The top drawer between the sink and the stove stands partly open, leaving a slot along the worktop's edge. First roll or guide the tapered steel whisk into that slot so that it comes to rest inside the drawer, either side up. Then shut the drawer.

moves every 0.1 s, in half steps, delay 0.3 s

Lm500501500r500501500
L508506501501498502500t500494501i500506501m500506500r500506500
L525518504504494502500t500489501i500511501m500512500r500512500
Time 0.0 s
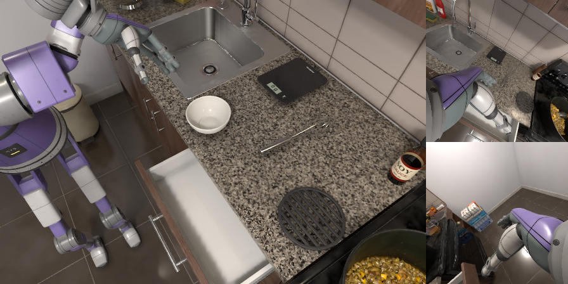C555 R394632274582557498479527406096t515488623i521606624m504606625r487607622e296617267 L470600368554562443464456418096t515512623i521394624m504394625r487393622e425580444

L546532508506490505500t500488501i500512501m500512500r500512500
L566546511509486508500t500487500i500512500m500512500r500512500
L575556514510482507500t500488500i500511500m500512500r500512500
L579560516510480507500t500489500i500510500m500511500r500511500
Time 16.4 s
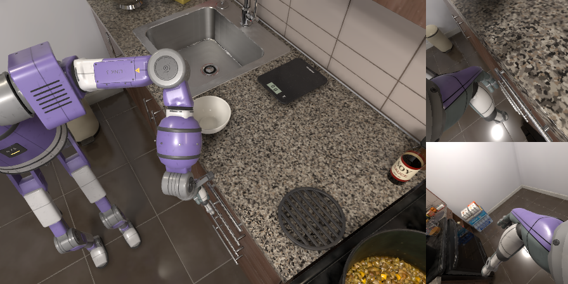C555 R394632274582557498480527406096t515488623i521606624m504606625r487607622e296617267 L484723346543584467527453416067t515493624i523409626m504413625r487412621e469623392

hold
hold
hold
hold
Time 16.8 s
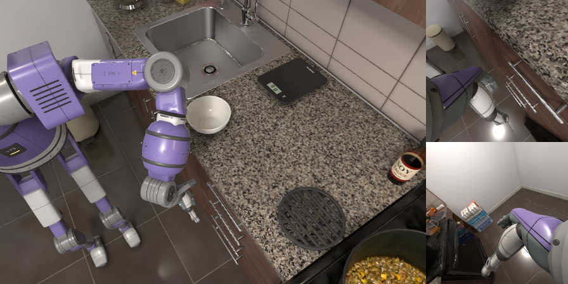C555 R394633274582557498480527406096t515488623i521606624m504606625r487607622e296617267 L476720342543584467527453416068t515495624i521411626m504412625r487411621e469621388

hold
L500500500
hold
hold
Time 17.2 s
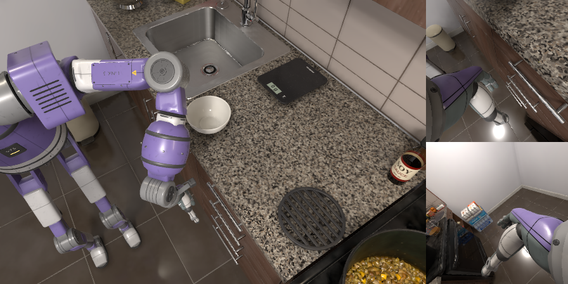C555 R394632274582557498480527406096t515488623i521606624m504606625r487607622e296617267 L476720342542584467527453416068t515495624i521411626m504412625r487411621e469621389

hold
hold
hold
hold
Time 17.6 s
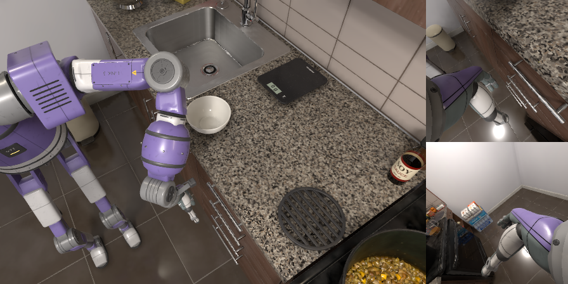C555 R394632274582557498480527406096t515488623i521606624m504606625r487607622e296617267 L476720342542584467527453416068t515495624i521411626m504412625r487411621e469621389

done
